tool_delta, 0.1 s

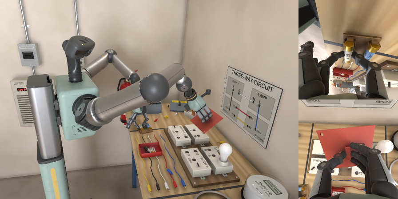R 300 488 966, 55 81 17, 32 -1 -95, 8, tips 0 -13 145, 23 13 146, 0 13 146, -23 12 146. L -41 686 1209, 8 92 -38, 94 6 35, 13, tips 0 16 144, 23 -88 139, 0 -15 146, -23 -89 140. Base. Camera 721, 1 38 93, 100 -2 0

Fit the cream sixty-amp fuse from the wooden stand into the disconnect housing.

R500500499500500500492t500519491i500490496m500484492r500492497 L488499464498500494487t500474486i500507504m500540476r500504502 B500500500
